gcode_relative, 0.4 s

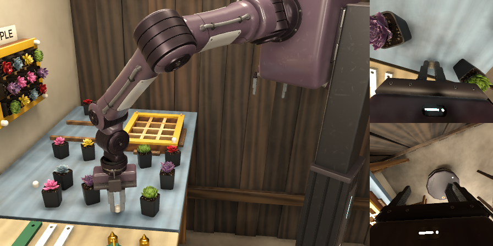R 277 -303 973, 0 -1 -100, -93 -36 0, 110. L 313 500 826, 0 0 -100, -65 -76 0, 16. Base. Camera -311 974 1411, 58 -71 -40, -77 -64 2

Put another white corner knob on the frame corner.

T1 G91 G1 X-0.3 Y-0.1 Z0.1
T2 G91 G1 X39.6 Y-36.0 Z50.3 A0.0 B0.0 C0.0 S0.0
